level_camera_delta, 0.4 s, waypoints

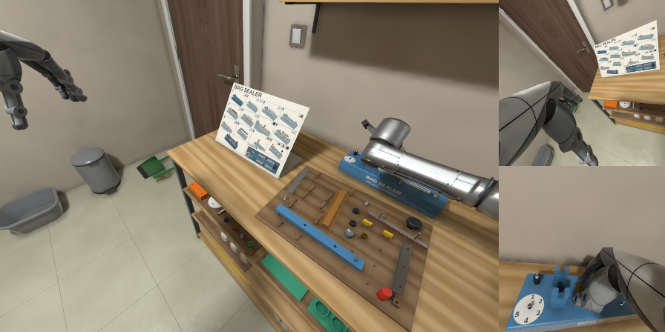R 495 480 592, -5 96 28, 96 -4 28, 10, tips 16 33 134, 17 71 135, 7 47 80, -11 43 71. L -373 155 356, 0 100 0, -6 0 -100, 104, tips 9 10 133, 25 -112 135, 6 -113 135, -11 -113 131. Base. Camera 568, 0 65 76, 100 0 0

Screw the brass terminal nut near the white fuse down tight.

R502502498512418510491t500507498i500493498m500500496r500500496 L501500499500500500500 B500500500
